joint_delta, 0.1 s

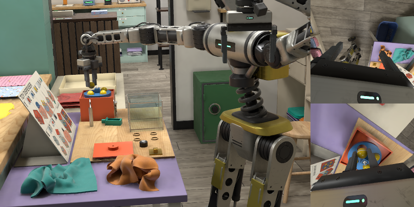R joints 83 73 -88 35 -87 86 32, 364 -697 160, 0 0 -100, -95 -32 0, 30. L joints 169 67 -140 93 -63 115 -103, 339 420 444, 0 0 -100, 84 -54 0, 110. Torso joints 476. Base. Camera 1163 1461 697, -45 -85 -27, -88 47 -4

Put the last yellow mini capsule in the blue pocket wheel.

R484497501497510488499496 L500499500500500500500500 B500500500
